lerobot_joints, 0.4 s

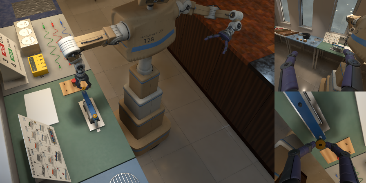R joints -24 109 -96 130 31 -17 -149, -45 -503 168, 0 -1 -100, -68 -73 1, 22, tips 0 -19 146, 0 20 146. L joints 16 63 8 96 -78 51 137, 348 301 449, 17 -98 -14, -96 -20 19, 126, tips 0 75 146, 0 -74 147. Torso joints 723. Base. Camera 1051 -881 1528, -49 38 -78, 59 81 3
{"right_j1.pos": -24.0, "right_j2.pos": 109.3, "right_j3.pos": -96.3, "right_j4.pos": 129.9, "right_j5.pos": 31.5, "right_j6.pos": -17.3, "right_j7.pos": -149.4, "right_grip.pos": 18, "right_thumb_x.pos": 0.0, "right_thumb_y.pos": -19.1, "right_thumb_z.pos": 145.7, "right_index_x.pos": 0.0, "right_index_y.pos": 19.6, "right_index_z.pos": 146.4, "left_j1.pos": 15.5, "left_j2.pos": 63.0, "left_j3.pos": 7.8, "left_j4.pos": 95.6, "left_j5.pos": -78.5, "left_j6.pos": 51.2, "left_j7.pos": 136.7, "left_grip.pos": 100, "left_thumb_x.pos": 0.0, "left_thumb_y.pos": 74.6, "left_thumb_z.pos": 146.0, "left_index_x.pos": 0.0, "left_index_y.pos": -74.1, "left_index_z.pos": 146.5, "t1.pos": 723.0, "forward.pos": 0.0, "left.pos": 0.0, "turn_left.pos": 0.0}

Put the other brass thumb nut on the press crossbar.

{"right_j1.pos": -23.5, "right_j2.pos": 109.1, "right_j3.pos": -93.5, "right_j4.pos": 128.1, "right_j5.pos": 28.0, "right_j6.pos": -16.9, "right_j7.pos": -146.8, "right_grip.pos": 6, "right_thumb_x.pos": 0.0, "right_thumb_y.pos": -5.2, "right_thumb_z.pos": 140.3, "right_index_x.pos": 0.0, "right_index_y.pos": -1.4, "right_index_z.pos": 138.4, "left_j1.pos": 15.5, "left_j2.pos": 63.0, "left_j3.pos": 7.9, "left_j4.pos": 95.6, "left_j5.pos": -78.5, "left_j6.pos": 51.2, "left_j7.pos": 136.7, "left_grip.pos": 100, "left_thumb_x.pos": 0.0, "left_thumb_y.pos": 74.6, "left_thumb_z.pos": 146.0, "left_index_x.pos": 0.0, "left_index_y.pos": -74.1, "left_index_z.pos": 146.5, "t1.pos": 723.0, "forward.pos": -0.1, "left.pos": 0.0, "turn_left.pos": 0.0}
